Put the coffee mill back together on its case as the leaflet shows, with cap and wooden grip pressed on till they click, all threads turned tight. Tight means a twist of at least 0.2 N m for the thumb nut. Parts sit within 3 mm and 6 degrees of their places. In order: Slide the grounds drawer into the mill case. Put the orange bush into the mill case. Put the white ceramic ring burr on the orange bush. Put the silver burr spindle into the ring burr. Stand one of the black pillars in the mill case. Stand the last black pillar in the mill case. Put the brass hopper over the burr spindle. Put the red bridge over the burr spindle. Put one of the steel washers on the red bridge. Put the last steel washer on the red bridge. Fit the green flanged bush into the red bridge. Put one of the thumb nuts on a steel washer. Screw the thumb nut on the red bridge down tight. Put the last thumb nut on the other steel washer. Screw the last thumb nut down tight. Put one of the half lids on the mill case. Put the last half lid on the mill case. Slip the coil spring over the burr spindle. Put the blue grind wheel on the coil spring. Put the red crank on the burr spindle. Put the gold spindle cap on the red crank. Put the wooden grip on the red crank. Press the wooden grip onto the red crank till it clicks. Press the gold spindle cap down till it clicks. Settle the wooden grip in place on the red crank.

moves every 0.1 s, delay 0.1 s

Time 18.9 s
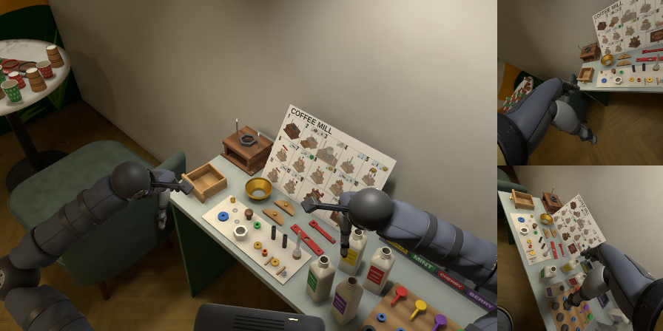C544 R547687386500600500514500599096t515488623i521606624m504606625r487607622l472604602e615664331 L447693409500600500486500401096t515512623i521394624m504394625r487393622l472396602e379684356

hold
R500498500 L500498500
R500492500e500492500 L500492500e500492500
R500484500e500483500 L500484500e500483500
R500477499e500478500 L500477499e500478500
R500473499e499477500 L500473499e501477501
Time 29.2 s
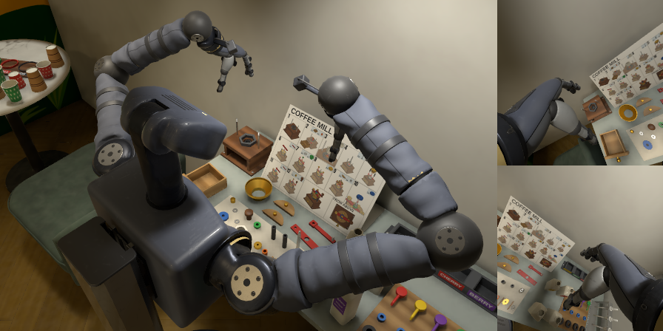C544 R553661428500600500570500571096t515488623i521606624m504606625r487607622l472604602e575638343 L485667506500600500430500429096t515512623i523394624m506394625r490460566l479461560e399658502

R503505496 L498506500t500495501i501509501m500506500
R506511492 L495514500t500488501i501515501m500512500
R511518487 L491524500499501499500i500514500m500512500
R516523482 L488532500t500487500i500511500m500512500
R520529477 L484540500498501498500t500487500i500512500m500512500
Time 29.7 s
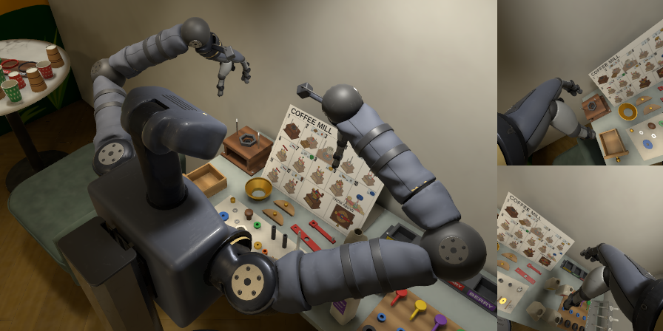C544 R555666425500600500570500571096t515488623i521606624m504606625r487607622l472604602e576642339 L483673506500600499430500429081t515502624i524409625m506404625r490460566l479461560e395661502

R523532473 L482544500498502498500t500486500i500513500m500512500
R525532470 L479546500498502498500t500487500i500512500m500512500
R526531469 L478546500498502498500t500489500i500512500m500512500
R526531470 L477545500498502498500t500490500i500505500m500512500
R526531470 L476545500498502498500t500492500i500505500m500505500
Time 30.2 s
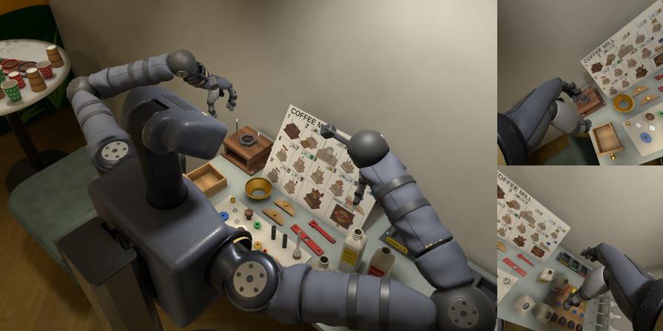C544 R568682411500600500570500572096t515488623i521606624m504606625r487607622l472604602e577657319 L474696506504600496428500431044t515483624i524427625m506423625r490460566l479461560e376671494

R524529472 L475545501498502498500t500498500m500505500
R521526475 L475545501497501498500t500497500
R517521480 L475544501497501498500i500502499m500503499r500500499l500500499
R514517484 L475544502498502498500t501489498i499506499m500505498r500500497l500500498
R510513489 L475544502498502497500t500498500i500501500m500501500r500500499l500500499e480497478
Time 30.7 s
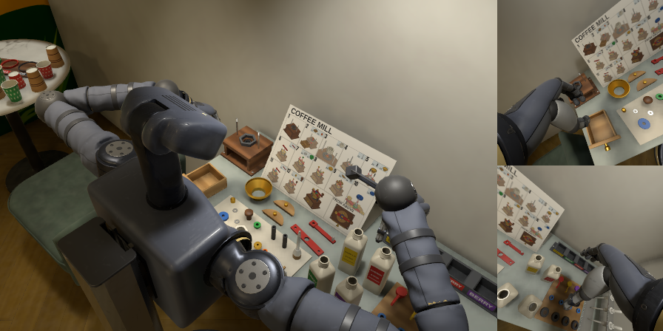C544 R580697397500600500570500571096t515488623i521606624m504606625r487607622l472604602e569668301 L461720506507599491426499433029t515476624i524432625m506431625r490460566l479461560e359673480

R507509492 L475545501498502497500t500501501i500498501m500499501r500500501e485498481
R504504496 L476545501498502498500t499504501l500500501e490498487
L477545501497502498500
L479542502
L483539501499501499500
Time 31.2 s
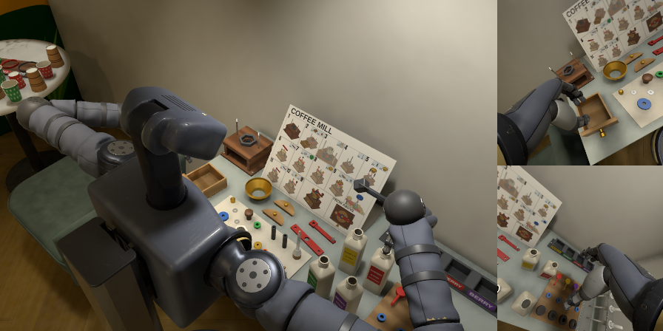C544 R583701393500600500570500571096t515488623i521606624m504606625r487607622l472604602e567670296 L448745506511599487423500436027t515474625i524432626m506432625r490460566l479461559e352671471

L488533500499501499500
R500500500 L493527500
L497519500
L499513500
L501507500
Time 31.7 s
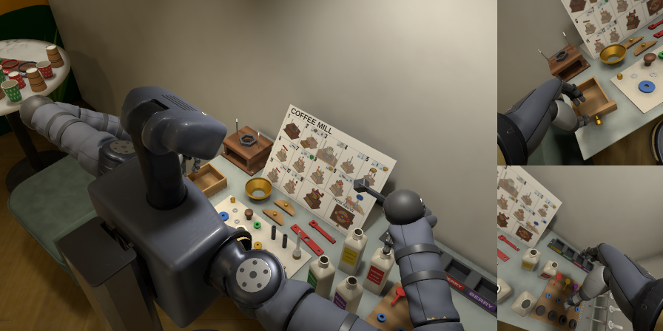C544 R583701393500600500570500571096t515488623i521606624m504606625r487607622l472604602e567670296 L442761506512598485422500437028t515474624i524432626m506432625r490460566l478461560e354671474

hold
hold
hold
hold
L499503500
L499508500
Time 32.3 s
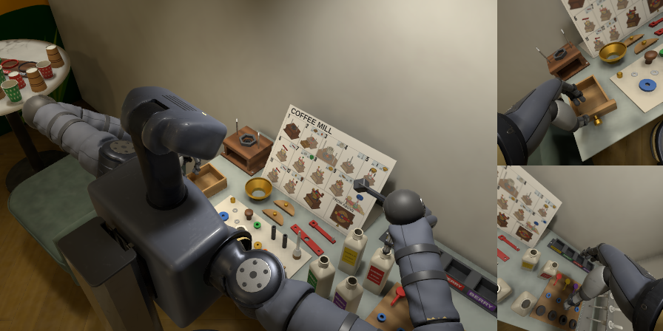C544 R583701393500600500570500571096t515488623i521606624m504606625r487607622l472604602e567670296 L442763506512598485422500437028t515474624i524432626m506432625r490460566l478461560e355672475

L499514499
L499518499
L499518499499499500500
L499516500
L500510500
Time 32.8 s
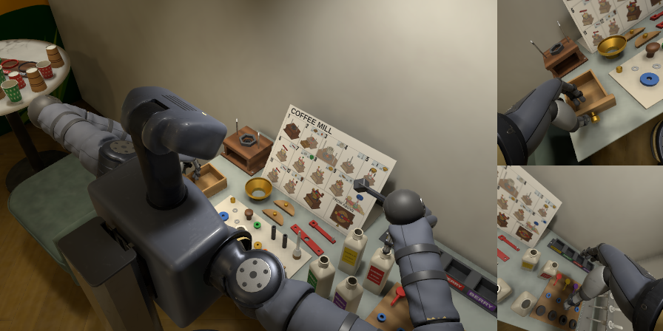C544 R583701393500600500570500571096t515488623i521606624m504606625r487607622l472604602e567670296 L441770506512598485422500437028t515474624i524432626m506432625r490460566l478461560e357674478

L500505500
hold
hold
L500500500
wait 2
Lt500495500i500505500m500504500
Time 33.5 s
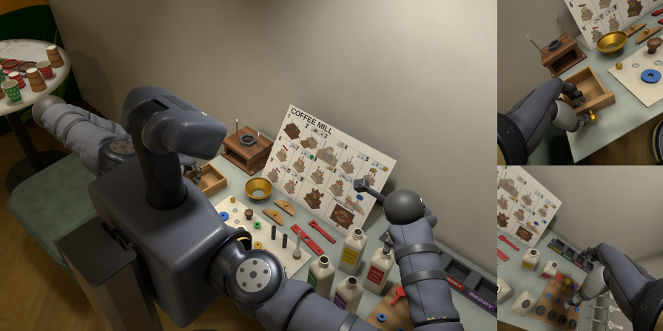C544 R583701393500600500570500571096t515488623i521606624m504606625r487607622l472604602e567670296 L441773506512598485423500437028t515474624i524432626m506432625r490460566l478461560e358675479

Lt500494500i500512500m500511500
Lt500494500i500506500
Lt500495500i500507500m500506500
Lt500496500m500503500
Li500502500m500501500
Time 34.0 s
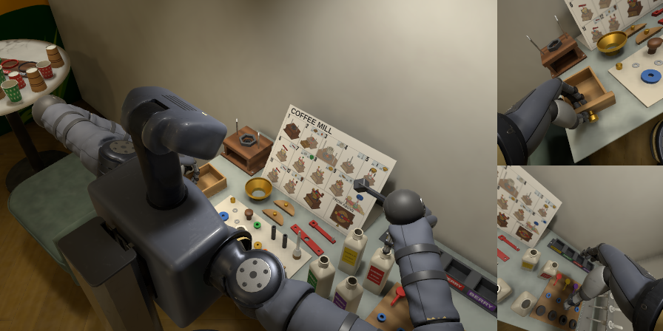C544 R583701393500600500570500571096t515488623i521606624m504606625r487607622l472604602e567670296 L441773506512598485423500437011t515467625i524441626m506442626r490460566l478461560e358675479

Lt501492497i499504498m500505498r500500499l500500499
Lt502484494i498508496m500508496r500500497l501500497
hold
Lm500508496r500500497
Lt501483494i499509497m499509496r500500497l501500498
Lt501482494m499510496l500500498
Lr500500497l500500498
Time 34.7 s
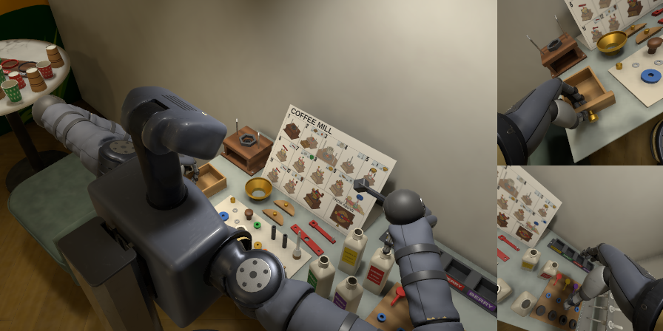C544 R583701393500600500570500571096t515488623i521606624m504606625r487607622l472604602e567670296 L441773506512598485423500437007t515465624i523443625m506443625r490460562l479461556e358675479

L500499500r500500497l500500498
L500497500t501484494i498508497m500508496l500499498
L500494500t501486495i498507498r500499498l500499498
L502489501501499499500t501487496i499506498m500507497r500499498l500499498
L506485503501496499500t501488496
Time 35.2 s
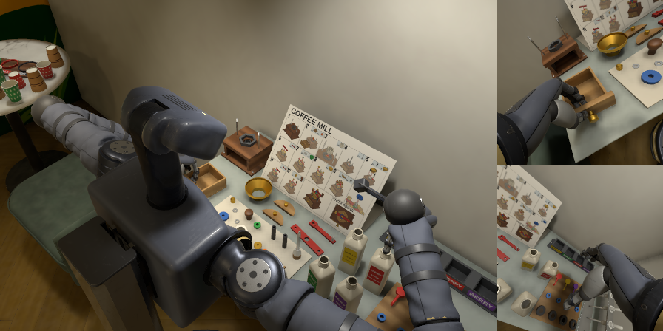C544 R583701393500600500570500571096t515488623i521606624m504606625r487607622l472604602e567670296 L441772506512598485423500437007t515465624i524443625m507443625r490460559l479460553e358674479

L516483508502490498500t501489497r500499499l500499499
L526484513503484497500t500490497i499506498m499507497l500499499
L530488516504481496500t500491497r499499499
L528493515504482496500i499505498r499499499
L521500512503487497500t500491498m499506497r499499499
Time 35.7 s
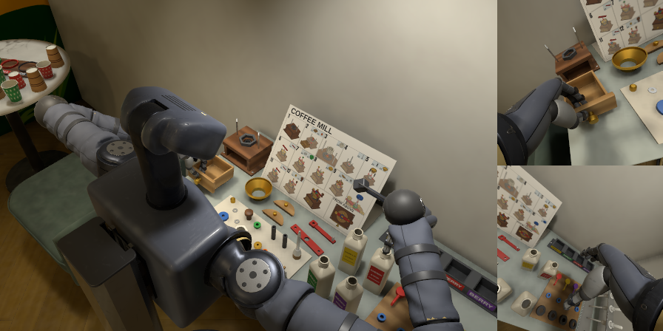C544 R583701393500600500570500571096t515488623i521606624m504606625r487607622l472604602e567670296 L451765512518598493438506422008t515465624i524443626m507443626r490459557l478458551e360676481

L514507507502491498500r500498499
L507511503t501490497
L502512501
hold
L499502499t500492498
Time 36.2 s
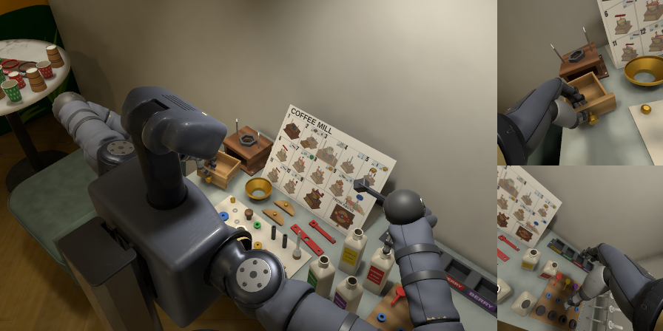C544 R583701393500600500570500571096t515488623i521606624m504606625r487607622l472604602e567670296 L458768516522598499450510414008t515465624i524442625m506443626r490457556l478458551e368679488

Lt500491497
hold
hold
L499499500501500498500t501489497i498506498m500507496
L499499500501500496500t501488497i498507498
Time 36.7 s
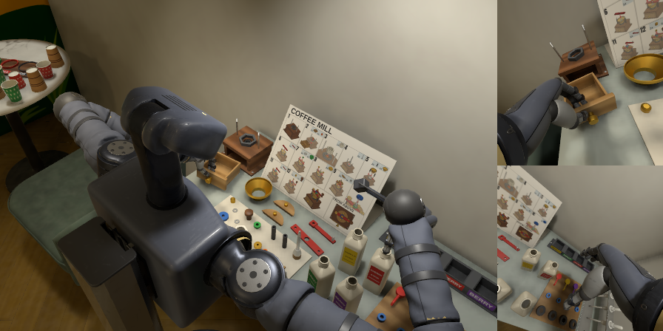C544 R583701393500600500570500571096t515488623i521606624m504606625r487607622l472604602e567670296 L458769515522598499450510414008t515466624i524442625m506443626r490457556l478458551e368679489

L498499499501500494500t501488496m500508496
L497498499502501492500
L496499498501501493500m499507496
L498499498500501495500t500490497i499506498
hold
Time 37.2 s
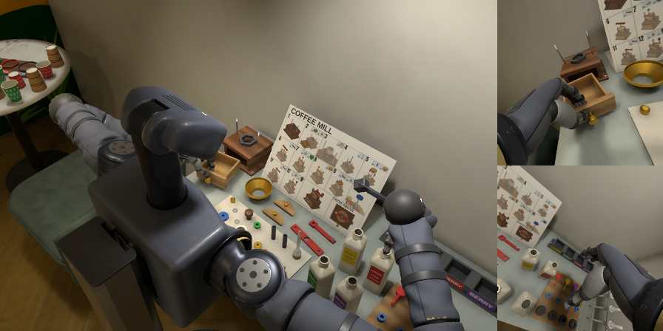C544 R583701393500600500570500571096t515488623i521606624m504606625r487607622l472604602e567670296 L457768515532595501450517415008t515465624i524442626m506444625r490457556l478458551e366679486

Lt500489497
Li499507498
Lt501488497
Lt501488496
Lm500506497
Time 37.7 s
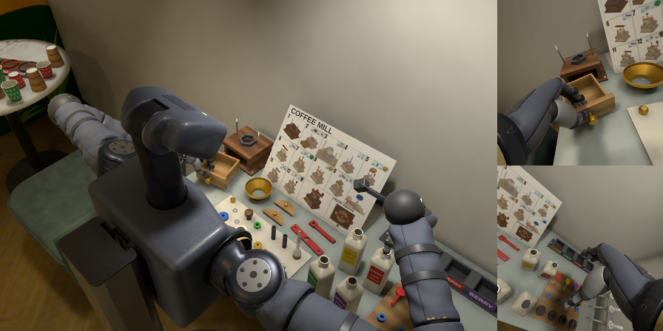C544 R583701393500600500570500571096t515488623i521606624m504606625r487607622l472604602e567670296 L457768515534594500450518415008t515466624i524443626m506444625r490457556l478458551e365679486

Lt500490497i499506498
Lt500491497
L499500500
L500500501500501499500i499505498m500505498
L500501502500501498500
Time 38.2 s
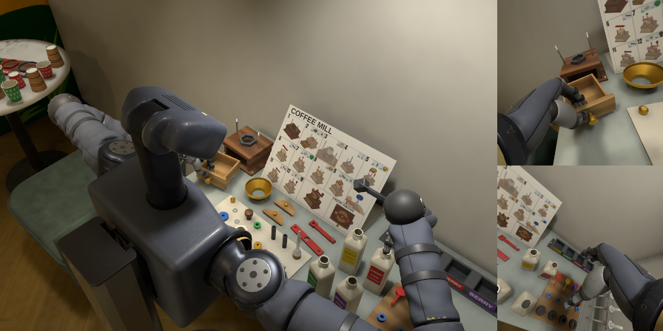C544 R583701393500600500570500571096t515488623i521606624m504606625r487607622l472604602e567670296 L457768515534594500450518415008t515466624i524443626m506444625r490457556l478458551e365679486

L502502503499501497500t500489497i499506498m500506497
L503503504499502497500
L506501506
L508500507m499507497
L509500507500501499500
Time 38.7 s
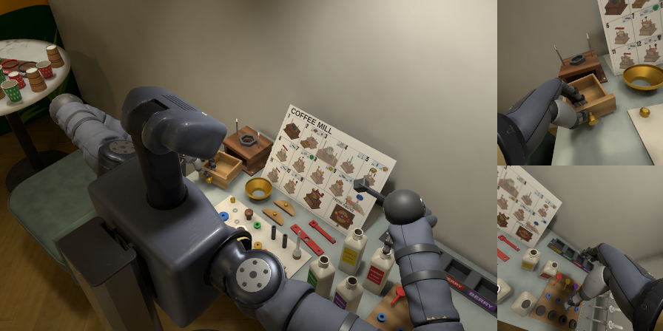C544 R583701393500600500570500571096t515488623i521606624m504606625r487607622l472604602e567670296 L459769517538593498449519416008t515466624i524442626m506443625r490457556l478458551e367679487

L509500506
L508499504500503500500t501491498m500506497
L507499501500507500500
L504499501500509500500i499505498
L501499504500509500500t500492497m500505497
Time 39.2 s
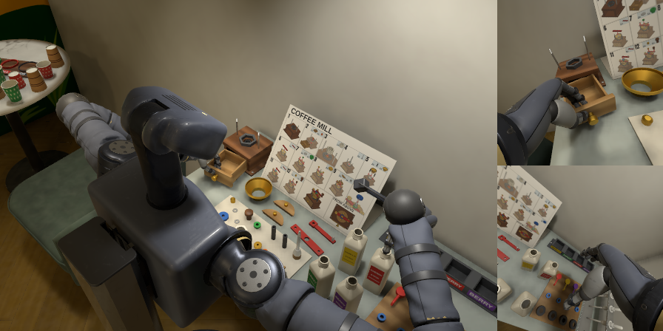C544 R583701393500600500570500571096t515488623i521606624m504606625r487607622l472604602e567670296 L463770519538592496444519419008t515466624i524443626m506444625r490457556l478458551e370680489

L499499507500509499500t499493498i499504498m500504498
L497499509501509499500t499494498m500503498r500500501
L497499509500510500500t499491497i499505498m499504498l500500501
L497499509500510500500t499488497i498507498m499505498
L499500510500507500500t500487496i498508498
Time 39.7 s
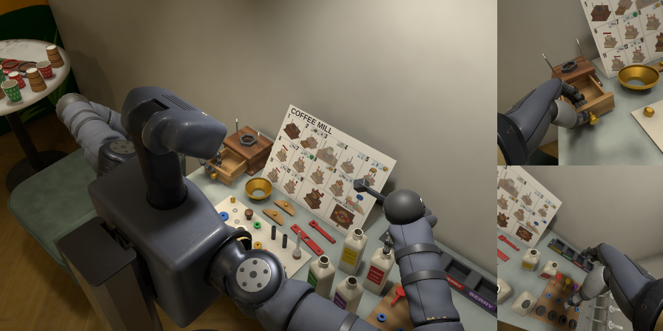C544 R583701393500600500570500571096t515488623i521606624m504606625r487607622l472604602e567670296 L463769523537592489431519430008t516466624i524442626m506444625r490457556l478458551e370680489

L501500509500504500500t500485495i498509497m500506497r500500499l501500500
L506499509t500487496i499508497
L508499508500499500500t500489496i499507497m500506497
L507499507501498500500t500490497m500505498
L504499505501498500500i499506498
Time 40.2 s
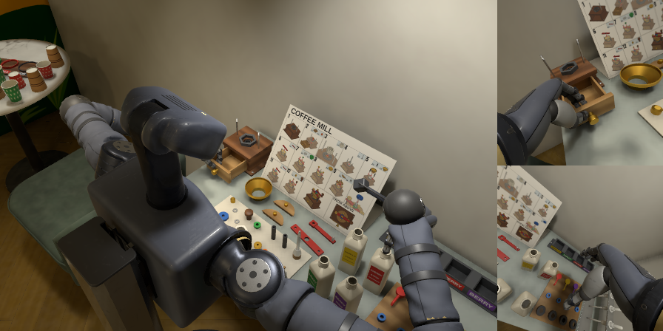C544 R583701393500600500570500571096t515488623i521606624m504606625r487607622l472604602e567670296 L464770527536592486426519435008t516466624i524442626m506444625r490457556l478458551e372682491

Lt500489497
L501499501t500488496
Lm499506497
L500499500t500489497
hold
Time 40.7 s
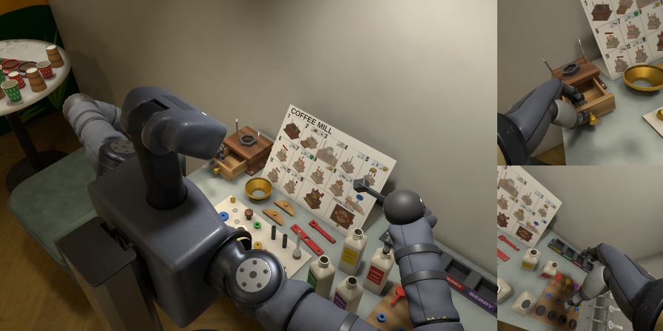C544 R583701393500600500570500571096t515488623i521606624m504606625r487607622l472604602e567670296 L465770529536592488428519434008t515466624i524442626m506444625r490457556l478458551e373682492

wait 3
L501500501t500491497m500505497
L503500503
L506500506500500499500
L508500508501499499500t500490497
L507501507501499499500t500488496m500506497
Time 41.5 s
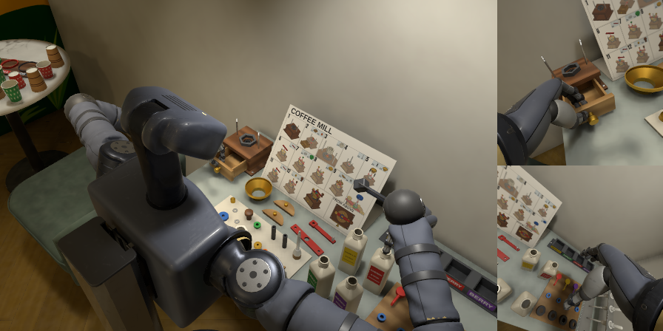C544 R583701393500600500570500571096t515488623i521606624m504606625r487607622l472604602e567670296 L466770530536592488428520434008t515466624i524442626m506444625r490457556l478458551e374683492

L507501507t500487496i499507498
L504502504
L502500502t500487496
hold
L500500500
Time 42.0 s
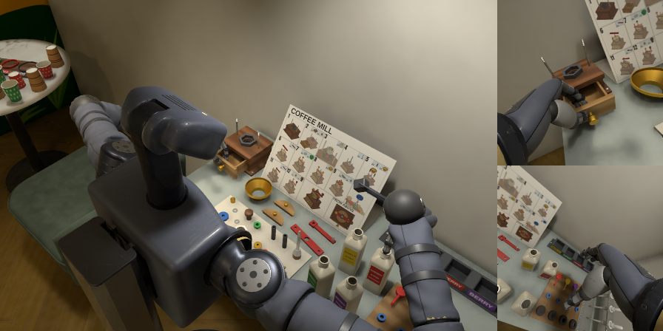C544 R583701393500600500570500571096t515488623i521606624m504606625r487607622l472604602e567670296 L469771533537592489428521433008t515466624i524443626m507444625r490457556l478458551e377685493

Lt500489497i498506498
hold
Lt500492497i499504498m499504498
Lt500497499i500501499m500501499
Lt500501500i501499500m500499500
Lt500502500i500498500m500498500
Lt500503500i500497500m500497500
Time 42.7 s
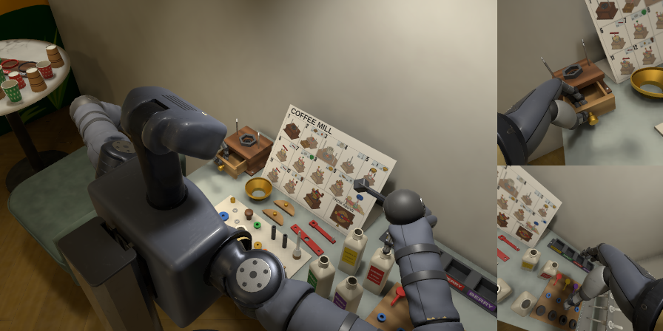C544 R583701393500600500570500571096t515488623i521606624m504606625r487607622l472604602e567670296 L469771533537592489428521433010t515468624i524442626m507443625r490457556l478458551e377685493

Lt500504500i500496500m500496500
Lt500507500i500491500m500491500r500502503l501502502
Li500493500r500502506l500501503
Lr500501504l500502506
Lt500499500r500501502
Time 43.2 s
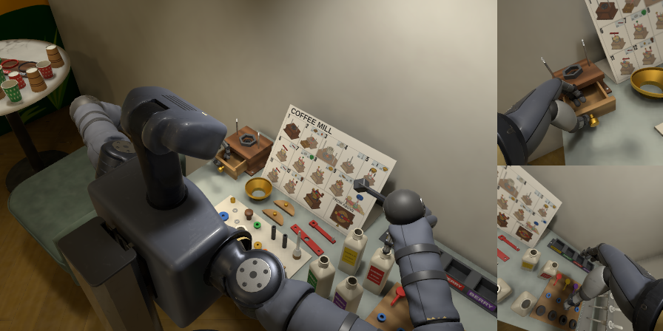C544 R583701393500600500570500571096t515488623i521606624m504606625r487607622l472604602e567670296 L469771533537592489428521433027t515475624i524433625m507434625r490459560l479460554e376685493

Lr500500502l500500503
Ll500500502
L500499500r500500502
L500496500r500500502
L500492500r500500502l501500501
L500486500r500500502
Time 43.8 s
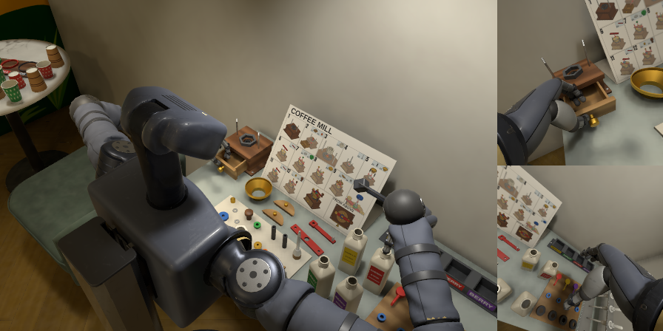C544 R583701393500600500570500571096t515488623i521606624m504606625r487607622l472604602e567670296 L469770533537592489428521433026t515473624i524432626m507433625r490459563l478461559e376685494

L500482500r500500502
L500483500
L500487500
L500493500
Lr500501500
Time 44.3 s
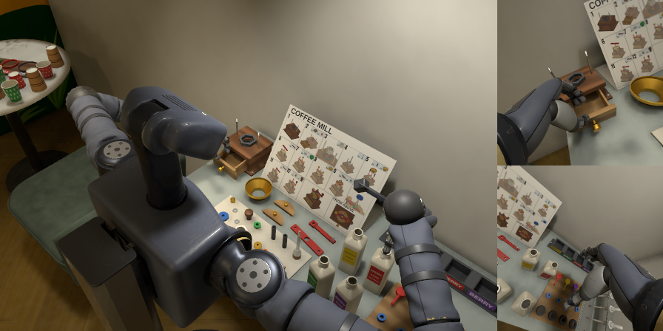C544 R583701393500600500570500571096t515488623i521606624m504606625r487607622l472604602e567670296 L469762533537592489429521433026t515473624i524432626m507433625r490459566l479461559e376677494

hold
hold
hold
L498498496505499499500t500496500i499506500m500504500
L495498491510497497500
L491504485517494495500t500496500i500506500m500504500
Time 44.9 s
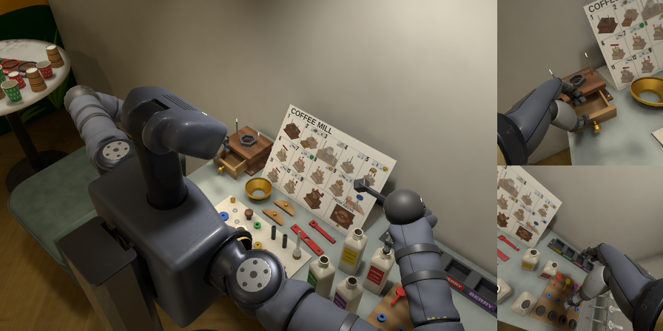C544 R584701393500600500570500571096t515488623i521606624m504606625r487607622l472604602e567670296 L469761532538592494429525434022t515472624i524435626m507435625r490460566l479461559e375677493

L488511480523492494500t500496500i500506500m500505500e489510492
L488515477527491492500i500506500e502512500
L490519476527492491500t500496500i500506500m500505500
L491525480522493493500t500496500i500506499m500505500
L493528487515495496500t500496500i500506499m500505500
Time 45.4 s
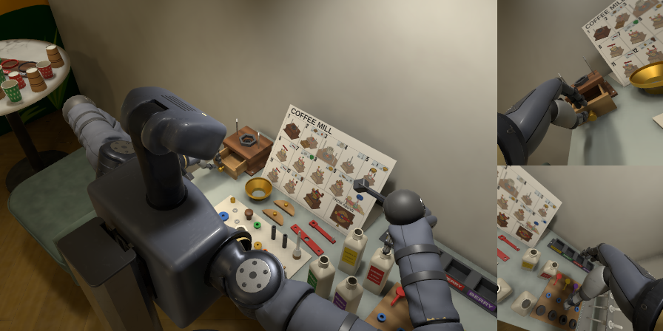C544 R583701393500600500570500571096t515488623i521606624m504606625r487607622l472604602e567671296 L463768523547580538444560443008t515466624i524444626m507441625r490460566l479461559e373684491

L496524493508497498500t500496500i500505500m500505500
L499517497t500496500m500505500
L500509500t500496500m500504500
Lt500496500
Lt500497499i499502499
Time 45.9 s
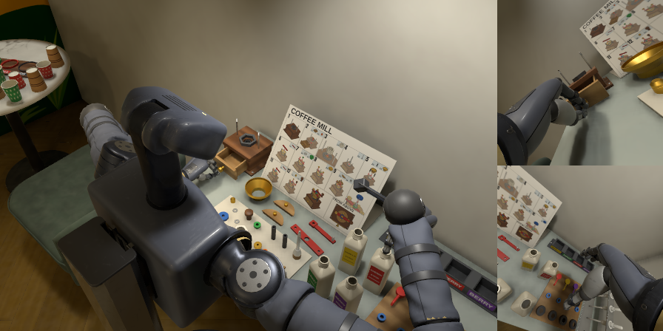C544 R583701393500600500570500571096t515488623i521606624m504606625r487607622l472604602e567671296 L462777521548574548448567448000t515460624i524450626m507449625r490460566l479461559e381693495

Lt501486495i498507497m499507497r500499499l500500499
Lt503473487i496513493m498514492r500500497l500500497
L501500501t503478490i497510495m498511494l501500497
L502500503t502488495i498506498m499506497r500500497
L505500506t501498499i500501500m501500500r500500497l501499498
L508500508t500502500i500501500m502498501r500500497l500500498
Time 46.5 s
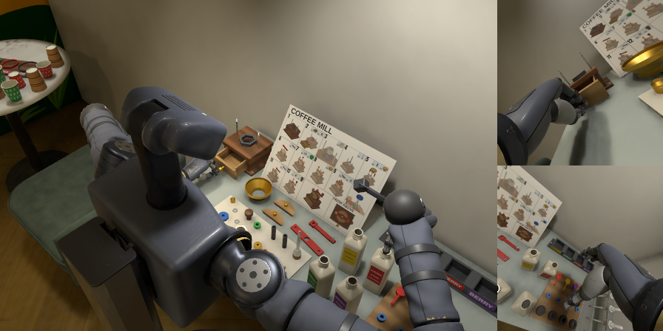C544 R583701393500600500570500571096t515488623i521606624m504606625r487607622l472604602e567671296 L462777522547574547447567448000t515455623i523450625m503453624r490460563l479461556e382693495

L511501510r500500497l500500498
L513501512r499499498l500499498
L514500513r499498499l500499499
L514499514r499499500l500500501
L513499512r500499501
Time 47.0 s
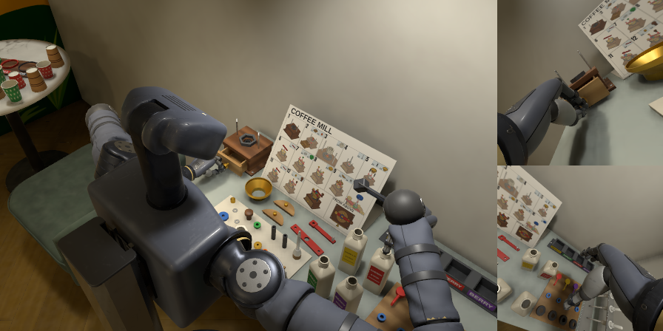C544 R583701393500600500570500571096t515488623i521606624m504606625r487607622l472604602e567671296 L468778527547574547447567448000t515458623i524450626m505451624r490459559l479459553e385694496

L511500510
L508500508
L506500506
L504500503
L502500502
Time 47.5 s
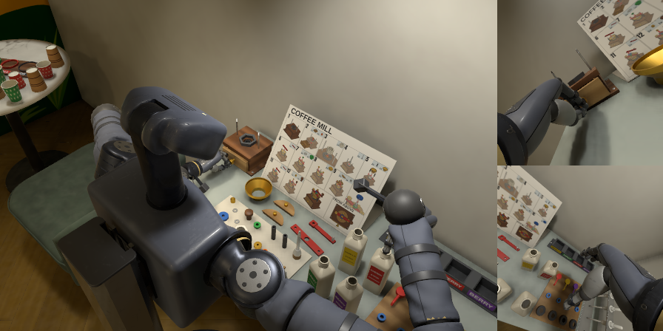C544 R583701393500600500570500571096t515488623i521606624m504606625r487607622l472604602e567671296 L473777532547574547448567448000t515458623i524450625m505451624r490459560l479460555e388696497

L502500501
hold
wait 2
L500500499
L498499497
L496495495
